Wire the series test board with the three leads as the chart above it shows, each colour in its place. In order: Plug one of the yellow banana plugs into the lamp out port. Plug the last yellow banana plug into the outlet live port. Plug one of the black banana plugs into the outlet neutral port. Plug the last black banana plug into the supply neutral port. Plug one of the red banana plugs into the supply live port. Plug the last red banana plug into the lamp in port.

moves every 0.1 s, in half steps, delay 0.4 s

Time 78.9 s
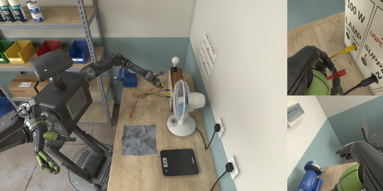C545 R424651328586546480480495402096t515488623i521606624m504606625r487607622l472604602e327655325 L531770540543588481494481402001t518466606i519443608m506456563r490457556l478459551e441704556

hold
L508498499500504497500
L517496499498510496500
L520496499498512496500
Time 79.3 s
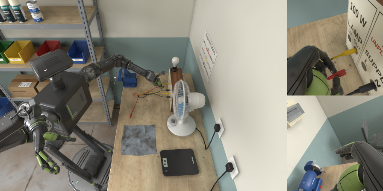C545 R424651328586546480480495402096t515488623i521606624m504606625r487607622l472604602e327655325 L532770540545588483500481402001t519466606i519443608m506456563r490457556l478459551e443706554

L520496499500510497500t499496498m500500501
L517496499500508497500
L513498498
L508498499
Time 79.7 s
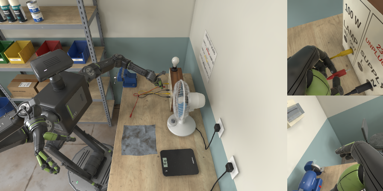C545 R424651328586546480480495402096t515488623i521606624m504606625r487607622l472604602e327655325 L535769540545587480495481402001t519466606i519443608m506456563r490457556l478459551e443706554

L507498498
L506498500
L506498500
L507496498
